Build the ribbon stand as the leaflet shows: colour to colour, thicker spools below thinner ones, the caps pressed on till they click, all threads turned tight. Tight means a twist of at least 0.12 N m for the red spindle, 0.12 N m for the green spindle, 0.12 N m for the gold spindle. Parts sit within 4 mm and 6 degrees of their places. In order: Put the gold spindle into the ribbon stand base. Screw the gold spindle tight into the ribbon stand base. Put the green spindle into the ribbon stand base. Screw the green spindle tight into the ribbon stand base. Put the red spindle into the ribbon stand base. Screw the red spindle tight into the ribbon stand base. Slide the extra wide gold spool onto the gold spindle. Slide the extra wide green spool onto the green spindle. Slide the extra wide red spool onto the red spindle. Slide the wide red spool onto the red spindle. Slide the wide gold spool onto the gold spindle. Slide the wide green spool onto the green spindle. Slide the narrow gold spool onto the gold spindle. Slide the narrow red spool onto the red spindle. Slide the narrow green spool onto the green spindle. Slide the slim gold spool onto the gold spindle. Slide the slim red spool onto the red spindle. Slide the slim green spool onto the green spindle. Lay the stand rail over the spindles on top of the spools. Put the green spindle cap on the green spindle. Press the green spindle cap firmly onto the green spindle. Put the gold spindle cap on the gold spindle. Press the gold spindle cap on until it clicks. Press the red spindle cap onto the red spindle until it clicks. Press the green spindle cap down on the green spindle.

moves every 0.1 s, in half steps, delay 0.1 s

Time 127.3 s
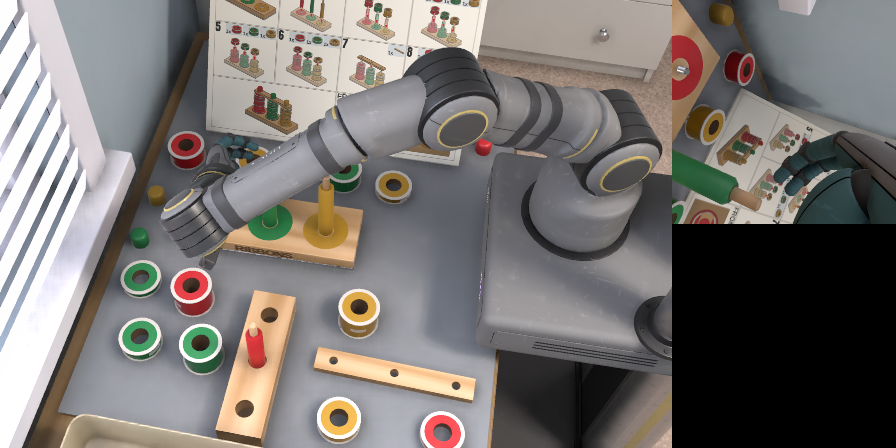C556 R479723427565558549440500580049t512508604i520570605m505569605e535662404

R504466369456472549500
R504488360453472546500
R504504357450470546500
R506516359449470545500
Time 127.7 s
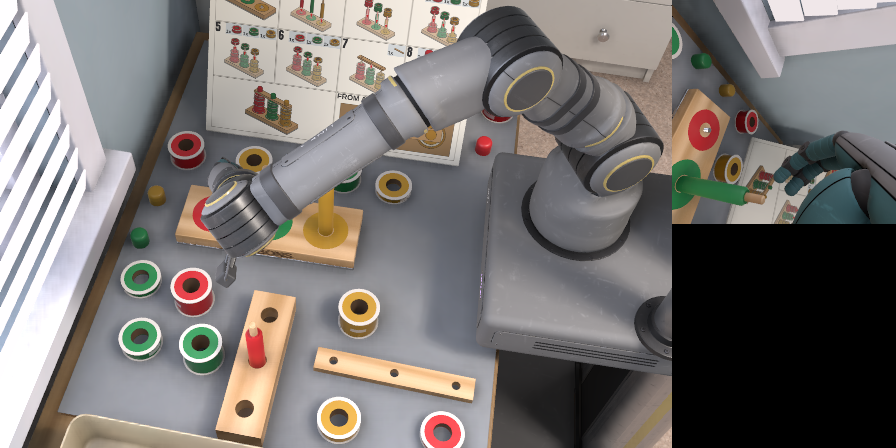C556 R479716404535585538427500568049t512508604i520570605m505569605e550647404

R506528364447472540500t500501500
R504538374447474537500
R503546397452476531500
R502548428462480524500
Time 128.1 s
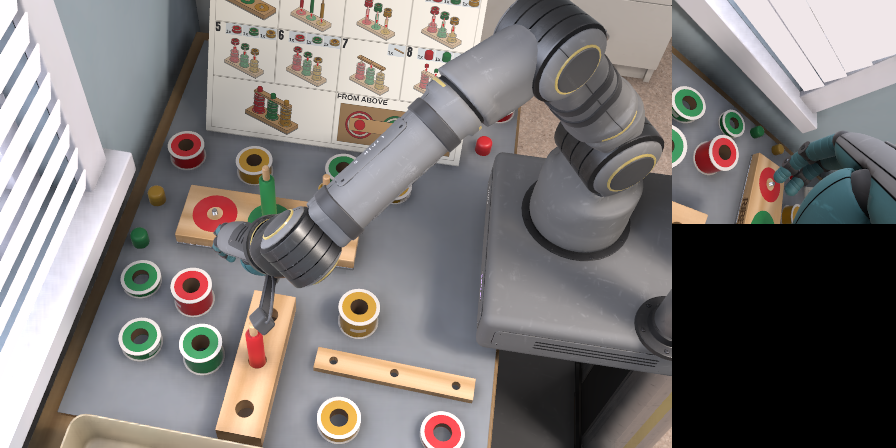C556 R479721381509598515417500555048t512509604i520570605m505569605e557643403

R502540460473486514500
R501526483
hold
hold
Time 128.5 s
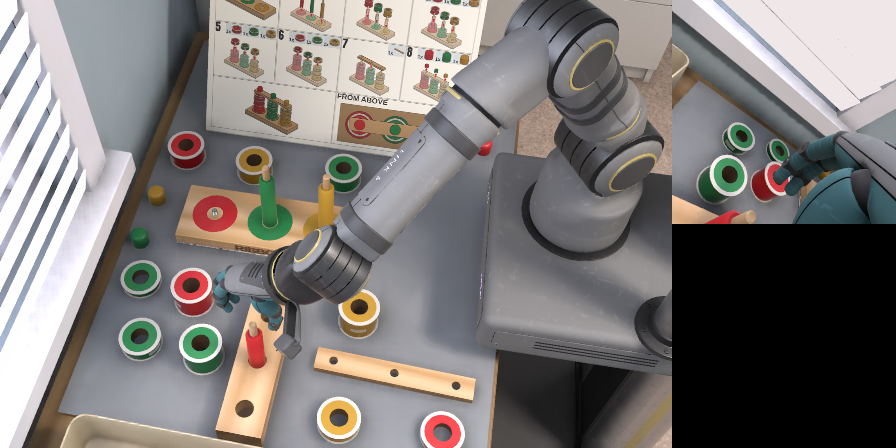C556 R479727373501600501413500549048t512509604i520570605m505569605e558642404

R500500503499500501500
hold
hold
hold
